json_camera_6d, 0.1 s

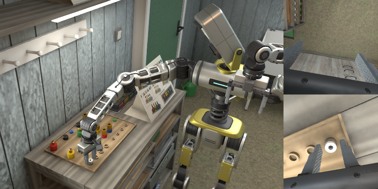R -251 316 1403, -6 86 51, -58 38 -72, 38. L 372 38 1051, -6 86 51, 88 28 -38, 110. Base. Camera 1857, 6 -86 -51
{"right": {"position": [-0.251, 0.316, 1.403], "rotation": [0.809, 0.341, -0.479, -0.585, 0.382, -0.715], "gripper": 0.038}, "left": {"position": [0.372, 0.038, 1.051], "rotation": [0.467, -0.426, 0.775, 0.883, 0.283, -0.376], "gripper": 0.110}, "base": [0.000, 0.000, 0.000]}

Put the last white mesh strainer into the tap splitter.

{"right": {"position": [-0.251, 0.315, 1.403], "rotation": [0.809, 0.341, -0.479, -0.585, 0.382, -0.715], "gripper": 0.018}, "left": {"position": [0.372, 0.038, 1.051], "rotation": [0.467, -0.426, 0.775, 0.882, 0.283, -0.376], "gripper": 0.110}, "base": [0.000, 0.000, 0.000]}
